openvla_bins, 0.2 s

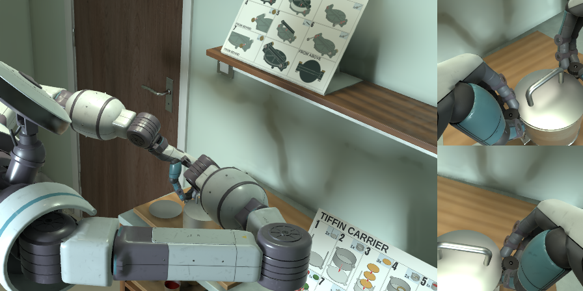R 9 208 1929, -18 75 64, 87 -18 46, 17, tips 18 40 152, 34 77 155, 9 79 155. L -102 152 2022, 6 97 25, -87 17 -45, 16, tips 29 -43 153, 34 -81 154, 9 -77 152. Base. Camera 2075, 7 -88 -47

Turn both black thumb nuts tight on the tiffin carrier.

128 128 128 128 126 127 39 127 125 129 128 130 128 128 130 129 128 128 128 128 128 128 2 128 128 128 128 128 128 128 128 128 128 128 128
